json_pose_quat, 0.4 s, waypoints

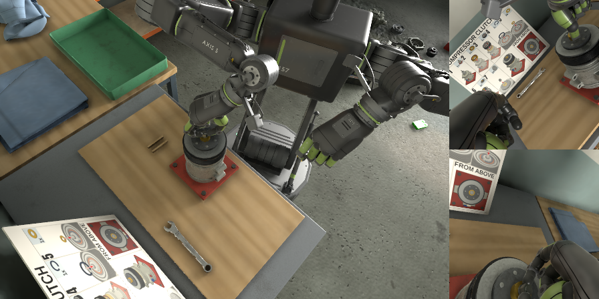R 448 -163 193, 0 1 -100, 45 -89 -1, 1, tips 16 38 106, 19 62 107, 6 45 62, -10 43 56, -22 42 50. L 424 95 245, 0 -1 -100, -77 64 -1, 21, tips 16 -22 106, 17 -72 108, 6 -44 74, -10 -40 66, -21 -39 59. Camera 811 -13 799, -49 -13 -86, -37 93 7
{"right": {"position": [0.448, -0.163, 0.193], "rotation": [0.004, -0.973, -0.232, 0.000], "gripper": 0.001, "thumb": [0.016, 0.038, 0.106], "index": [0.019, 0.062, 0.107], "middle": [0.006, 0.045, 0.062], "ring": [-0.010, 0.043, 0.056], "little": [-0.022, 0.042, 0.050]}, "left": {"position": [0.424, 0.095, 0.245], "rotation": [0.002, 0.422, -0.906, 0.005], "gripper": 0.021, "thumb": [0.016, -0.022, 0.106], "index": [0.017, -0.072, 0.108], "middle": [0.006, -0.044, 0.074], "ring": [-0.010, -0.040, 0.066], "little": [-0.021, -0.039, 0.059]}}

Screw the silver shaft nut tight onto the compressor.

{"right": {"position": [0.447, -0.162, 0.193], "rotation": [0.009, -0.974, -0.227, 0.009], "gripper": 0.000, "thumb": [0.022, 0.064, 0.083], "index": [0.025, 0.030, 0.083], "ring": [-0.010, 0.044, 0.055], "little": [-0.021, 0.041, 0.051]}, "left": {"position": [0.424, 0.094, 0.245], "rotation": [-0.001, 0.426, -0.905, -0.001], "gripper": 0.022, "thumb": [0.016, -0.021, 0.106], "index": [0.017, -0.073, 0.108], "middle": [0.006, -0.044, 0.073], "little": [-0.022, -0.039, 0.059]}}
